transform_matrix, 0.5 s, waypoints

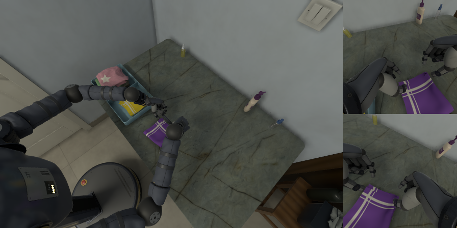R 672 -58 79, -18 28 -94, 98 10 -16, 20, tips 15 22 124, 15 71 126, 6 44 74, -10 40 66, -22 39 60. L 655 47 79, -9 -49 -87, -98 -11 16, 20, tips 15 -23 124, 15 -71 125, 6 -44 74, -10 -40 66, -21 -39 60. Base. Camera 473 -303 876, 26 36 -90, 79 -62 -2
right matrix: -0.055 0.982 -0.180 0.672 0.955 0.105 0.278 -0.058 0.292 -0.156 -0.944 0.079; gripper: 0.020; thumb: 0.015 0.022 0.124; index: 0.015 0.071 0.126; middle: 0.006 0.044 0.074; ring: -0.010 0.040 0.066; little: -0.022 0.039 0.060
left matrix: 0.170 -0.982 -0.087 0.655 -0.864 -0.106 -0.491 0.047 0.473 0.159 -0.866 0.079; gripper: 0.020; thumb: 0.015 -0.023 0.124; index: 0.015 -0.071 0.125; middle: 0.006 -0.044 0.074; ring: -0.010 -0.040 0.066; little: -0.021 -0.039 0.060
base: 0.000 0.000 0.000

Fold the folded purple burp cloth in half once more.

right matrix: -0.082 0.992 -0.094 0.667 0.951 0.106 0.291 -0.058 0.299 -0.066 -0.952 0.092; little: -0.021 0.039 0.060
left matrix: 0.128 -0.992 -0.009 0.650 -0.871 -0.108 -0.479 0.046 0.474 0.069 -0.878 0.092; index: 0.015 -0.072 0.125
